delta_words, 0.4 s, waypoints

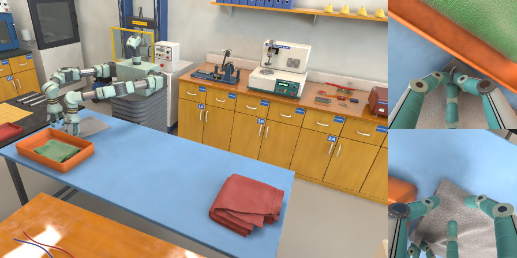R -840 879 1529, 0 100 0, 55 0 83, 45, tips 0 -31 147, 26 15 147, -27 15 146. L -709 906 1432, -5 98 -20, -79 -16 -59, 5, tips 0 9 147, 9 -6 148, -10 -6 148. Base. Camera 940, 3 50 87, 100 -5 0

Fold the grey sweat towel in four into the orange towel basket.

R right 2 down 14 near 5 cw 7 close 1t500500500i500500500m500500500 L left 3 down 4 away 2 tipaway 0 open 45t500466474i460524460m541525458 B500501500
